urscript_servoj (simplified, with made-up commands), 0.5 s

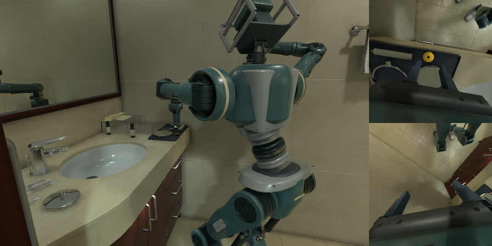R joints -3 118 35 123 -50 97 -134, 293 -296 319, 0 0 -100, 0 100 0, 110. L joints 90 0 -96 44 -86 86 -98, 591 18 93, 0 0 -100, -62 78 0, 45. Torso joints 347. Base. Camera -487 660 406, 81 -53 -25, -55 -84 -2
right: servoj([-0.0544, 2.0607, 0.6063, 2.1544, -0.8656, 1.6932, -2.3430])
right: rq_move(0)
left: servoj([1.5722, 0.0035, -1.6749, 0.7662, -1.4949, 1.5006, -1.7105])
left: rq_move(150)
set_torso([0.347])
set_base([0.000, 0.000, 0.0000])

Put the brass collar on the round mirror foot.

left: servoj([1.5402, -0.0384, -1.6843, 0.6776, -1.5060, 1.4728, -1.6918])
set_base([0.000, 0.000, -0.0003])
